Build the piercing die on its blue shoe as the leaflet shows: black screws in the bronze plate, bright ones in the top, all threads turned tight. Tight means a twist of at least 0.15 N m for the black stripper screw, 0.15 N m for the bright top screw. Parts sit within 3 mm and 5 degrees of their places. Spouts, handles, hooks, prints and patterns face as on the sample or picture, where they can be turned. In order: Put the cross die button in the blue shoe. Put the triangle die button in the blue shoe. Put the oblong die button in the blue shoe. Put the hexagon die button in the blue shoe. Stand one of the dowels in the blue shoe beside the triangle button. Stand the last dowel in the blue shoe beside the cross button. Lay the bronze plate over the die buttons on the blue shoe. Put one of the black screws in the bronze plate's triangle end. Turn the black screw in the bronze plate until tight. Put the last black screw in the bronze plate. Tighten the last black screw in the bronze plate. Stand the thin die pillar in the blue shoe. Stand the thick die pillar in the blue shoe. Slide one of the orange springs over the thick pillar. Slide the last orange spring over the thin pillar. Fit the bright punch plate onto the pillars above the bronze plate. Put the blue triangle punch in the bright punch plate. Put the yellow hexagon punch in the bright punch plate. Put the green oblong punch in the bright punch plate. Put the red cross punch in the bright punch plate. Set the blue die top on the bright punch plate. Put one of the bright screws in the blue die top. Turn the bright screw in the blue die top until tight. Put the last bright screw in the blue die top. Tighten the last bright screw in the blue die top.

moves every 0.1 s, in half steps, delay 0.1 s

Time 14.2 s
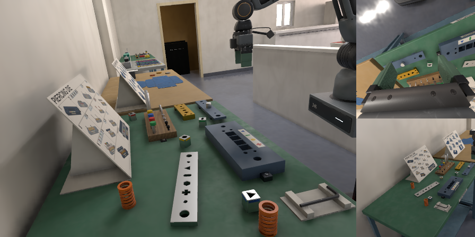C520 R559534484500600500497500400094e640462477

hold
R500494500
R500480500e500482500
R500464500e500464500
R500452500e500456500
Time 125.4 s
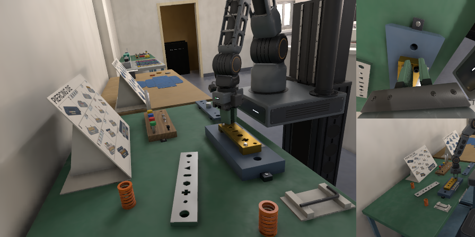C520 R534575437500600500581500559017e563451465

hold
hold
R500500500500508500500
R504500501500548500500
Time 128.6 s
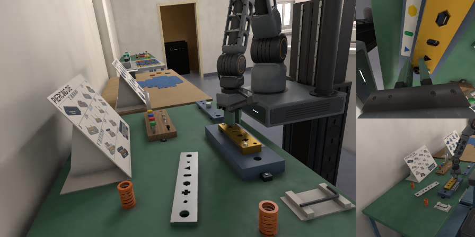C520 R537575433500600501432500427018e564451464

R503502509500394500500
R501500507500394500500
R500500508500392500500
R498500510500394500500
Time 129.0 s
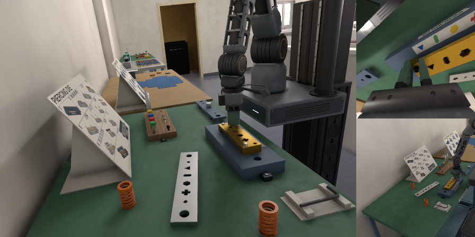C520 R538576434500600500494500400018e564451464

R497500508501394499500
R496500507501394499500
R493500507500394500500
R493500507500394500500
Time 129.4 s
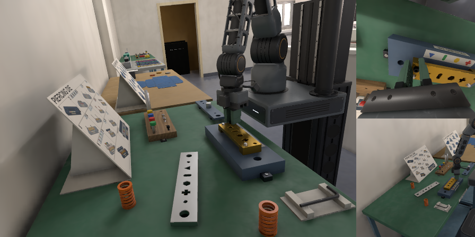C520 R537576436500600500574500433018e564451465

R493500504500402500500
R496500501500438500500
R497500500500476500500
hold
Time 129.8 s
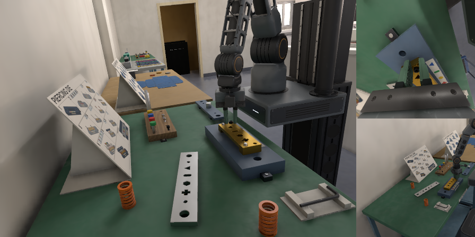C520 R536576437500600500598500482018e563451466

hold
R500500500500500500483
hold
hold
hold
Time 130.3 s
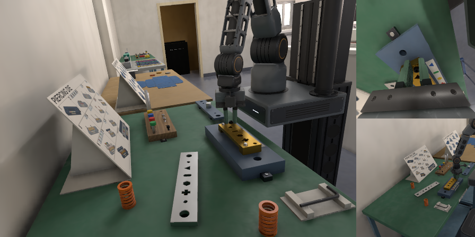C520 R536576437500600500599500484012e563451465

R500500500500508500500
R504500499500544500500
R506500497500584500500
R507500496500602500500
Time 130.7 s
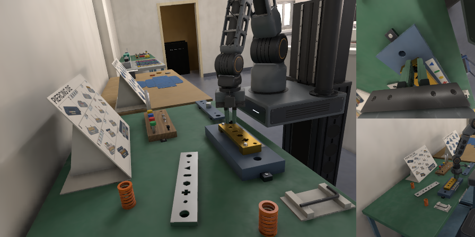C520 R536576437500600500596500471012e564451465

R506500494500604500500
R504500493500594500500
R503500494500582500500
R503500494500576500500
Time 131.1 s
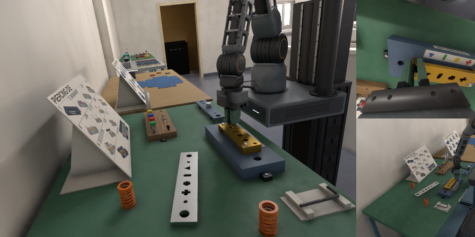C520 R537576436500600500545500411012e564451465

R501500493500572500500
R500500494500562500500
R500500494500552500500
R499500496500548500500
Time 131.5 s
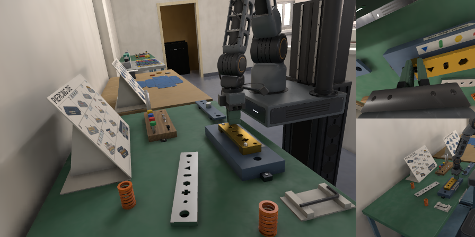C520 R538576435500600500502500400012e564451464

R499500496500546500500
R500498497500536500500
R500500500500486500500
R500500503500474500500
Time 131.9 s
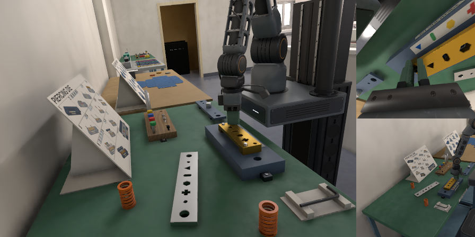C520 R537576434500600501470501404012e564451464

hold
hold
hold
R499500496500548500500
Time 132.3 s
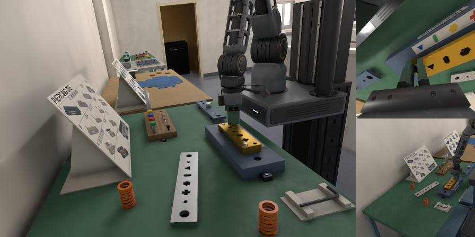C520 R538576434500600501481501402012e564451464

R496498493500598500500
R494498491499618501500
R493498493499612501510
R496498496500572500504
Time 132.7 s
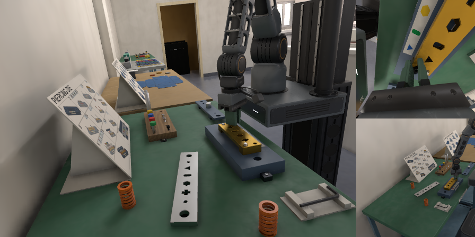C520 R537576433500600500424500435013e564452464

R499498499500526500500
hold
R500500500
hold
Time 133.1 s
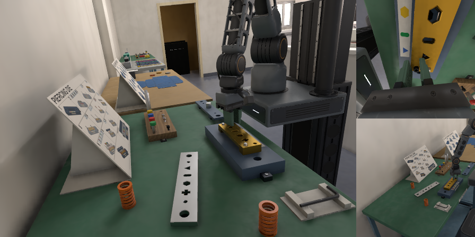C520 R536575433500600500412500453017e564452463

hold
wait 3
R500484500
R496468501500500500506
R476458510500496500500
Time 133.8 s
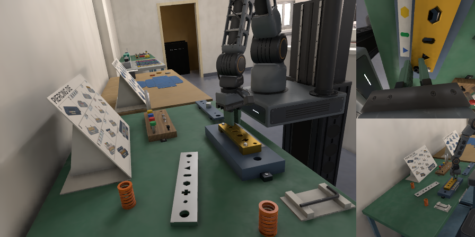C520 R536574432500600500412500452017e564451464

R452460519500488500500
R430472529500470500500
R419486535500450500500
R418494533500438500500
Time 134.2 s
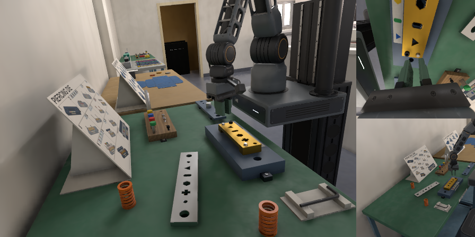C520 R527566436500600500418500443017e565449470

R420498530500432500500
R423502530501432501500
R426504530501432501500
R426506530500432500500
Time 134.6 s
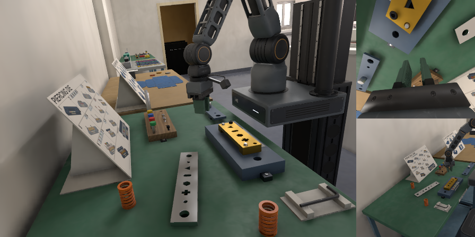C520 R508566444500600500459500409023e555453472

R423508530500432500500
R420514533500436503500
R419518532500442503500
R429530528500460500500
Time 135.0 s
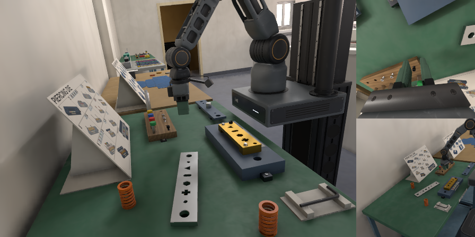C520 R493567450500600500501500400023e547456472

R443542522500480500500
R469542514
R490530504
R500516500
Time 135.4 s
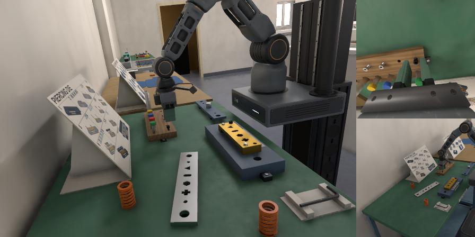C520 R481576455501600500521500402023e535465472

hold
hold
hold
hold
R501510499501498501500
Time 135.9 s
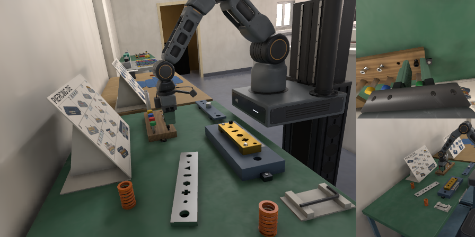C520 R481577455500600500520500402023e535465472

R503518500
R501520501
R500518500
R500510500
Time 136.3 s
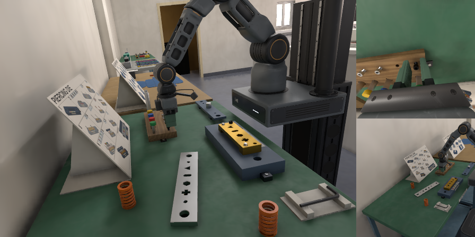C520 R481580455500600501521501402023e534466472

hold
R500500500500500500477
R500500500
hold
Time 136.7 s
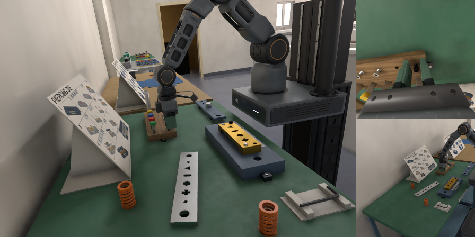C520 R481581455500600500521501402023e533467471

hold
hold
hold
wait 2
R500484500
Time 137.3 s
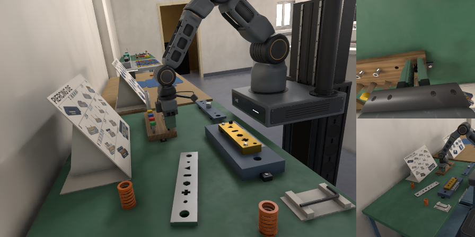C520 R481581455500600501521501402012e533467471

R500468500
R504452496
R513444487500498500500
R536444465500490500500
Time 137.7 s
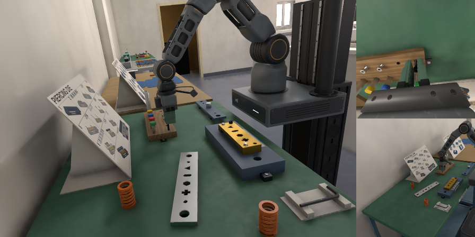C520 R482574454499600500521501402012e539462472

R559450445501478499500
R566464438501460499500
R561476443499444499500
R554484447499436499500
